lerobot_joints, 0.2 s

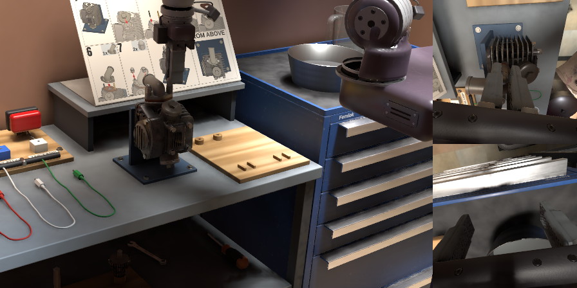R joints -8 0 34 123 0 23 8, 315 -155 222, 0 0 -100, 0 100 0, 94. L joints 28 22 33 84 1 40 48, 434 381 217, 2 0 -100, -97 24 -1, 13. Torso joints 838. Base. Camera -789 1212 703, 72 -57 -40, -59 -80 6
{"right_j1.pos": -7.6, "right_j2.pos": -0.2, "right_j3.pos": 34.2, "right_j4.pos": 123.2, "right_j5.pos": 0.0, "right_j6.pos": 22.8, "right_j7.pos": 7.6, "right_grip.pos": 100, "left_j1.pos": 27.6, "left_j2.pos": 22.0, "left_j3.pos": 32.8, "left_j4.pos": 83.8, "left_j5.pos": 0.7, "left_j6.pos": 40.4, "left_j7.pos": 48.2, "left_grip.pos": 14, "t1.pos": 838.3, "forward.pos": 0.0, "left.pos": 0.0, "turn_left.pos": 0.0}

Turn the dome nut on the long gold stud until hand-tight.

{"right_j1.pos": -7.6, "right_j2.pos": -0.3, "right_j3.pos": 34.2, "right_j4.pos": 123.4, "right_j5.pos": 0.0, "right_j6.pos": 22.7, "right_j7.pos": 7.6, "right_grip.pos": 100, "left_j1.pos": 28.0, "left_j2.pos": 21.9, "left_j3.pos": 32.8, "left_j4.pos": 84.3, "left_j5.pos": 0.3, "left_j6.pos": 41.3, "left_j7.pos": 29.0, "left_grip.pos": 0, "t1.pos": 838.3, "forward.pos": -0.1, "left.pos": -0.1, "turn_left.pos": 0.0}
